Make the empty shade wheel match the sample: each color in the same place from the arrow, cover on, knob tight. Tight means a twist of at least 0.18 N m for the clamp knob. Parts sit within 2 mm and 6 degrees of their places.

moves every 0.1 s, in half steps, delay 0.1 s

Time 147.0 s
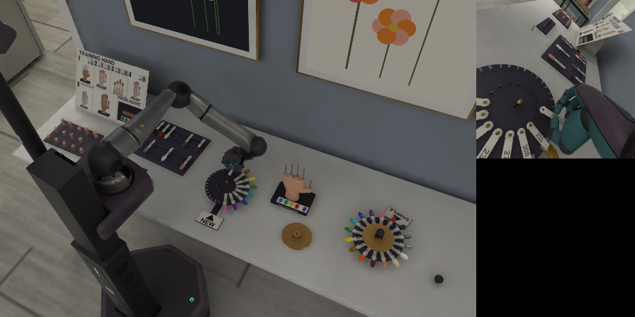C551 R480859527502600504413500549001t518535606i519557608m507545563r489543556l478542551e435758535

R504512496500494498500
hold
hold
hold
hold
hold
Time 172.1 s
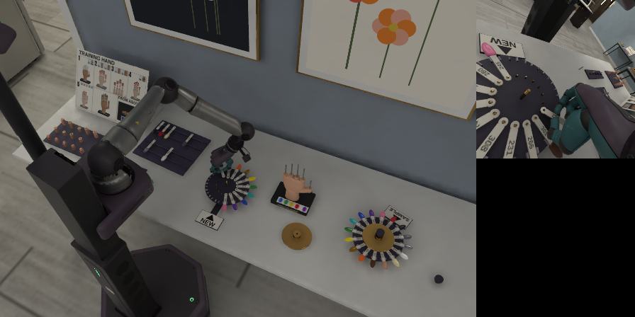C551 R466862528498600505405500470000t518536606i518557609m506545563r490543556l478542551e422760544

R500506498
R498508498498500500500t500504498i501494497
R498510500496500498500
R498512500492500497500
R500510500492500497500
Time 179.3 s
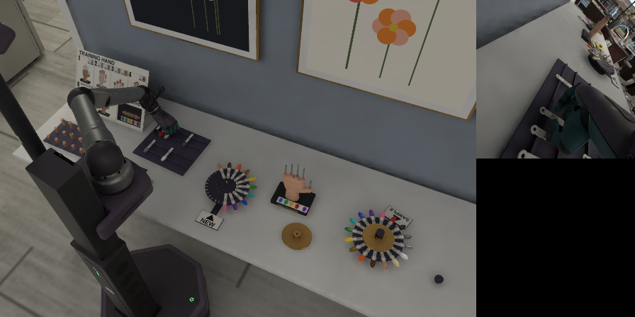C551 R404871595499600500586501450006t517532606i518562608m507543574r490540566l479539560e342769543

hold
hold
Rt500505500i500495500
hold
Ri500495500
Ri501495500
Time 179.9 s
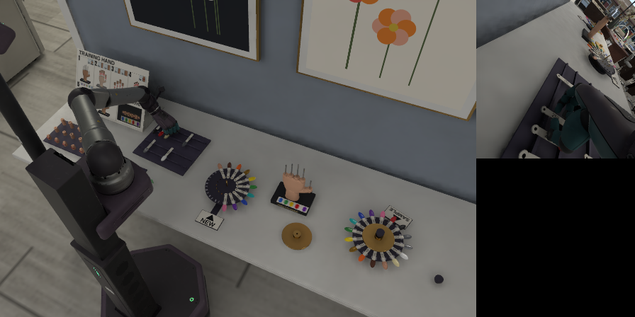C551 R404871595499600500586501450001t517535606i518559608m507543574r490540566l479539560e342770543

Rt500499499i500498499
Rt501501498i501496497m500500497r500501498l500501498
Rt501503498r500500497l501500497
Rt501505498i501495498m500500497r500500497l501501497
R500496496m500500497r500500497l501501497
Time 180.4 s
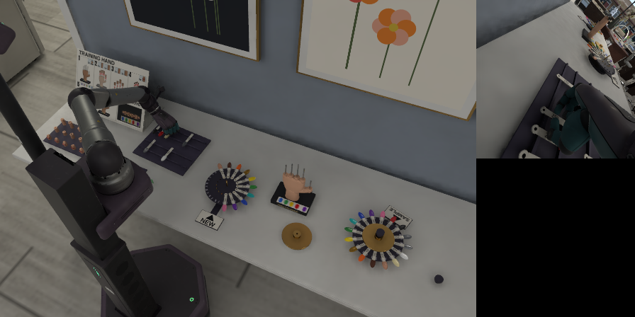C551 R404871595499600500586501450000t517534606i519556608m507543572r490540564l479539558e342769543

R500490496m500500497r500500497
R500484496m500500497r500500497l500500498
R500474498m500500497r500500497l500500498
R502470498
R500474498m500500497r500501497l500501498
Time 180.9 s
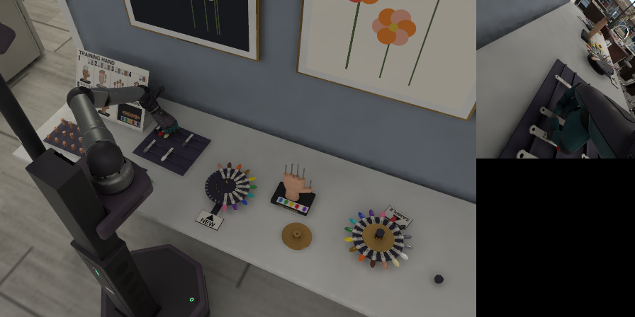C551 R404869595499600500586501450000t518534606i519556608m507543568r490540560l479540554e341768543

hold
hold
Rm500501498r499501499l500501499
hold
hold
R506486497500494500500m500501499r500502499l500500499
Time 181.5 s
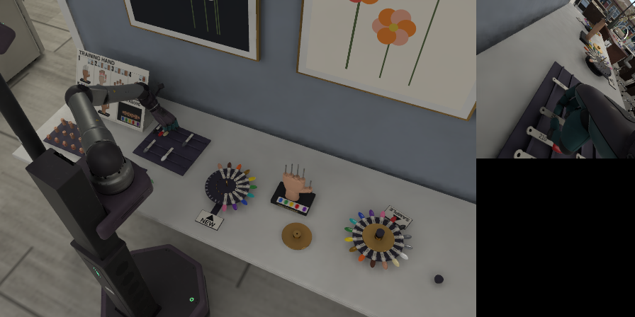C551 R404866595499600500586501450001t518534606i519556608m507544563r490542556l478542551e341766543

R513474493500484500500
R528464487500464500500
R543464479500442500500
R558468469500420500500
R569472462500404500500
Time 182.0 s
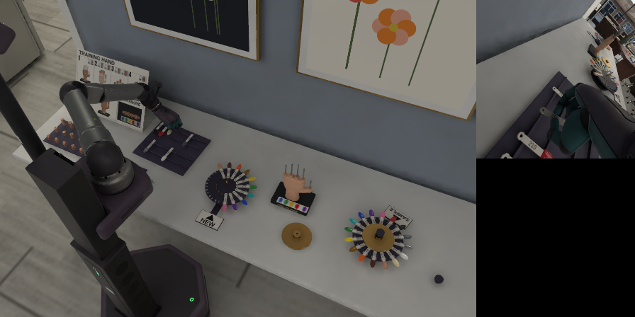C551 R409861593499600500595501470001t518534606i519556608m507545563r490543556l478542551e338760542

R574476456500396500500
R574480452500392498500
R570484450500392498500
R566486449500390498500
R564486449500390498500
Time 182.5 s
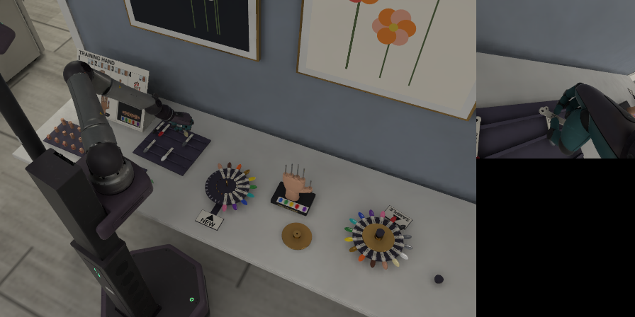C551 R424857584500600498590501543001t518534606i519556608m507545563r490543556l478542551e349739543

R560486451502388500500e740416496
R556488448504388502500
R553490446504388502500
R553492442502390502500e691482452
R553494440502390502500e657498452
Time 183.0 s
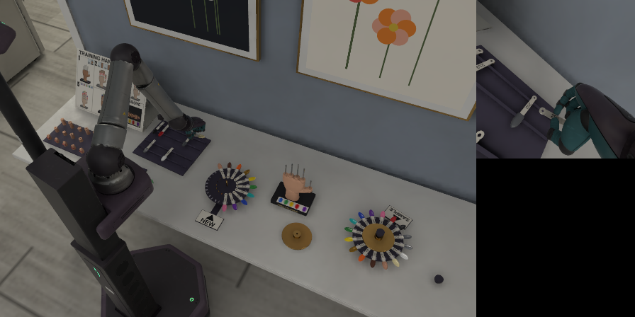C551 R436855574503600499532500595001t518534606i519556608m507545563r490543556l478542551e395722543

R554496436500390502500e626514460
R551498429500388502500e598528471
R549500425500388502500
R547500423500388500500
R545502423500390500500
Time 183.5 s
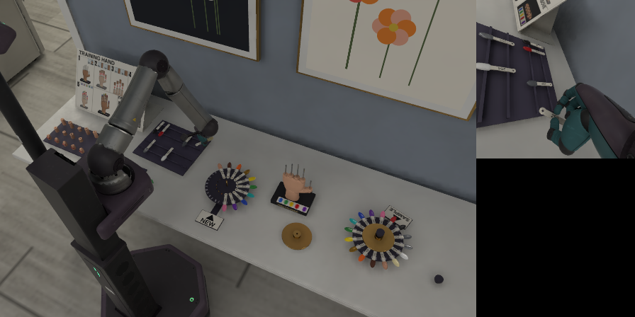C551 R446854562503600502455499589001t518535606i519556608m507545563r490543556l478542551e419724535

R543502423498390500500
R541504422498390500500
R540504420498390500500
R538506420500390500500
R534506417500390500500
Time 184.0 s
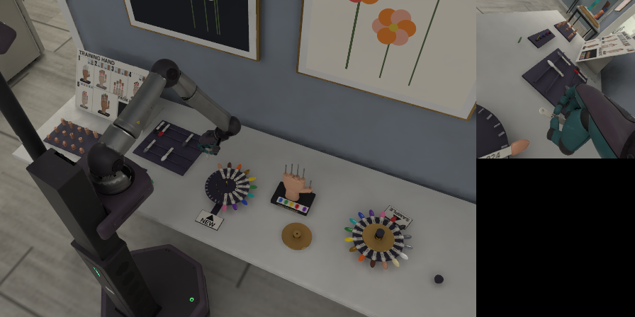C551 R454855546501600504405500530001t518535606i519556608m507545563r490543556l478542551e427733535

R532510417500390500500
R528510419500392498500
R525514422500398498500
R518518430498410498500
R515526445498434500500
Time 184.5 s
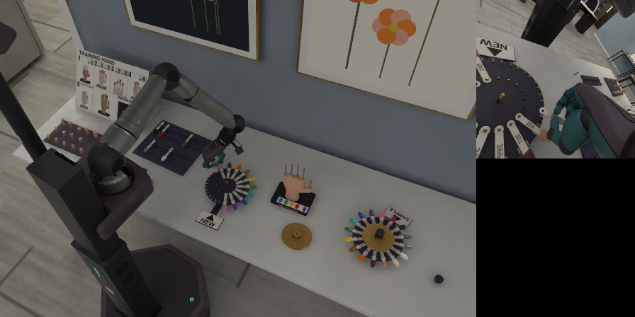C551 R459857530497600505410500456001t518534606i519556608m507545563r490543556l478542551e426739537

R510532465498458500500
R508526483500478498500
hold
hold
hold
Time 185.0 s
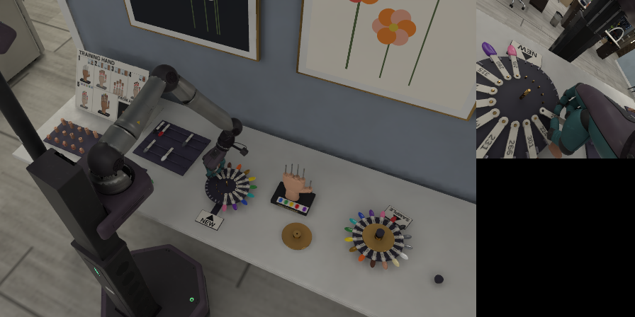C551 R460862524497600504424500435001t518534606i519556608m507545563r490543556l478542551e424743540

hold
R498500498489502493500
R498502498482504486500
R496504500482502486500
R498506498
R498508498495500495500
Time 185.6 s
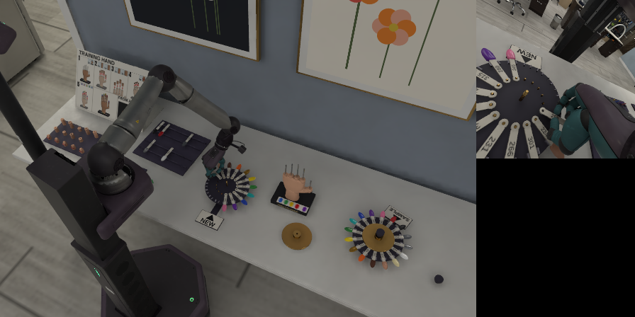C551 R460862524502600496423499436001t518534606i519556608m507545563r490543556l478542551e421745542

R500510496
R500510498
R500510498
R500508498
hold
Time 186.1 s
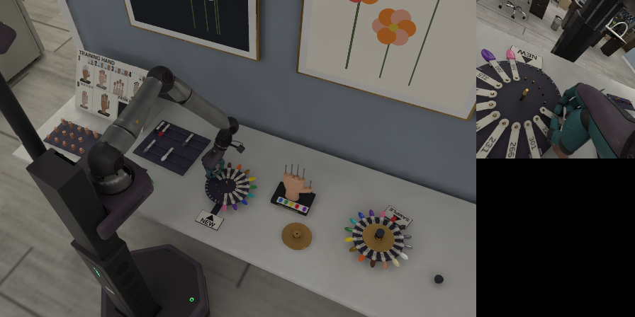C551 R460864523504600494423499436001t518534606i519556608m507545563r490543556l478542551e420747543

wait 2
Rt500503499i500498499
Rt500501500i500499500
R498498498t500498500i500502500
Rt500495501i500504500
Rt500496500
Rt500499500i499504500m500499505r500499502l500499501
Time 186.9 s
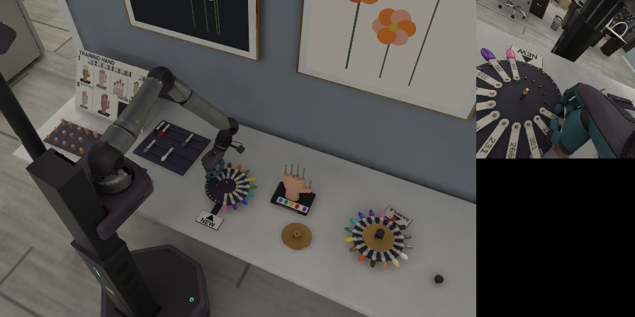C551 R460864523504600494423499436004t517533607i519558608m507545563r490543556l478542551e420747543

Rm500499506r500498506l501498505
Rm500500506r500498504l501498504
R500492500500502500500m500500506r500498506l501499506
R498476500500506500500m499499505r500499505
R491466505500522500500r500499505l500500504
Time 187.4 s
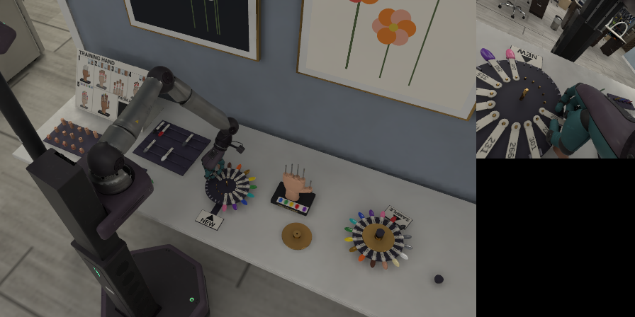C551 R460864524504600494423499436006t517532607i518562608m507544571r490540562l479539557e420747543

R478466512500548500500m500500502r500500502e516466484
R467474520502576500500r500500501
R457482527502598500500
R452486533502610500500
R450490534502616500500
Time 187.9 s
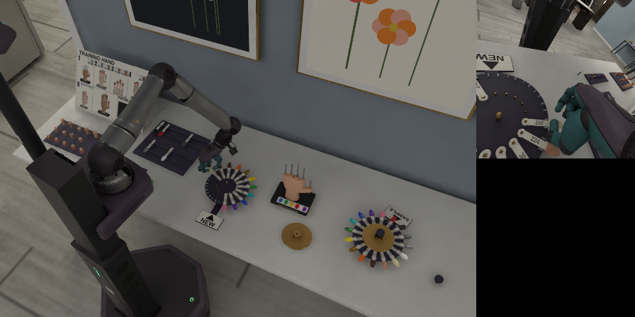C551 R455858527502600493403500475006t517532607i518562608m507544574r490540566l478540559e423741540

R448490534504618500500
R448492534504620500500
R448494534504620500500
R448496534502618500500
R448496532502618498500
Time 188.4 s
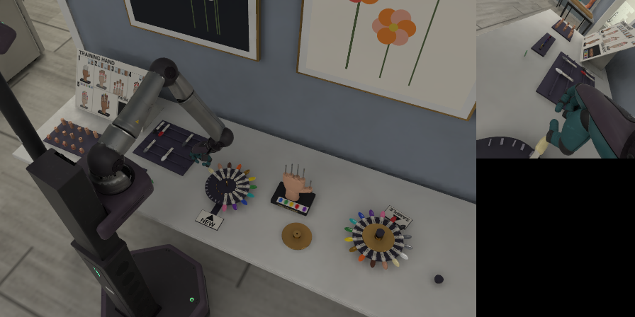C551 R444857535497600495418500557006t517532607i518562608m507544574r490540566l478540559e426732535

R446498532502618498500
R446498532502618498500
R446500530500616498500e466466502
R448500528498614498500e443478519
R449502526498610498500e402492547
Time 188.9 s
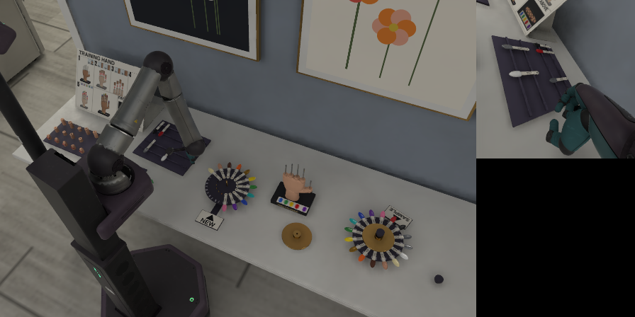C551 R433857543495600500488499599006t517532607i518562608m507544574r490540566l478540559e424722532

R449502526498608498500e349506567
R451504526498606496500e319510567
R452504529499606494500e311506548
R453504527497604494500e318502525
R455504525498600496500e316502508
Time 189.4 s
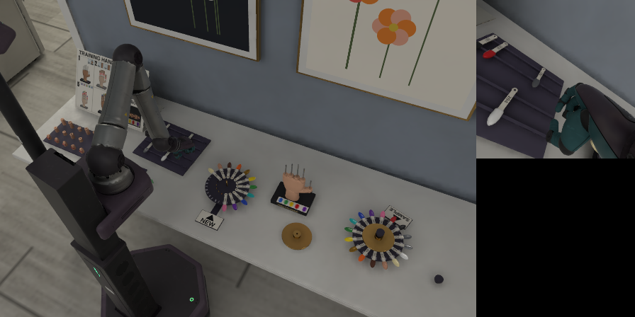C551 R423857550497600502561500579006t517532607i518562608m507544574r490540566l478540559e396722542

R457504523498586498500
R466504518498566500500
R472504515500548500500
R480502512498538500500
R485504506498534498500
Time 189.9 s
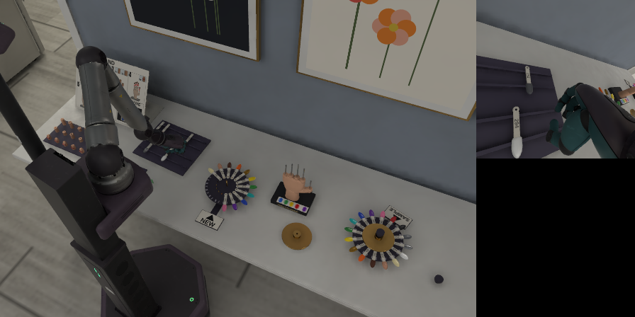C551 R416858554499600502593500537006t517532607i518562608m507544574r490540566l478540559e365724543

R485504506498534498500
R485506506498534500500e288634433
R480504516502538500500e274686401
R475502523502546500500e306698388
R471500523502556498500e374672405
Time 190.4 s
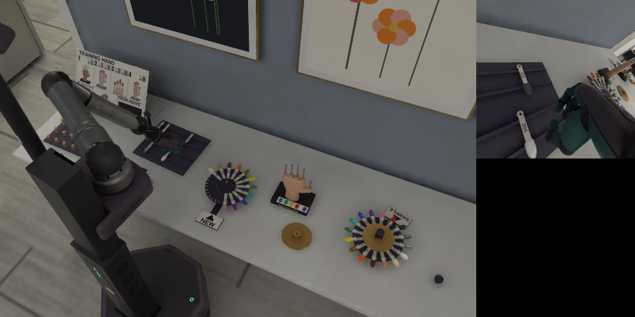C551 R413860556499600501599501512006t517532607i518562608m507544574r490540566l478540559e331742534

R474504517498562498500e437630438
R472510517498570500500e479598471
R467518520496578500500
R470528519498570500500
R480536512498550500500
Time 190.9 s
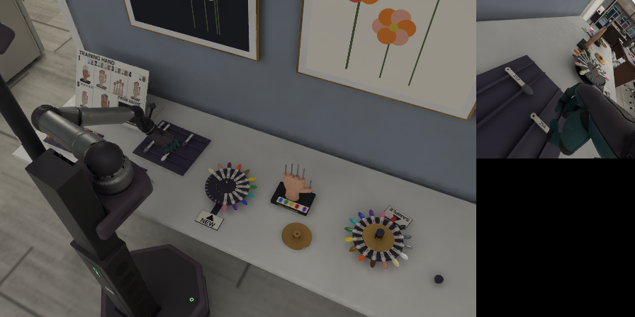C551 R406862561500600501594500465006t517532607i518562608m507544574r490540566l478540559e314770521

R492532503500526500500
R496518500500512502500
hold
R500500498
hold
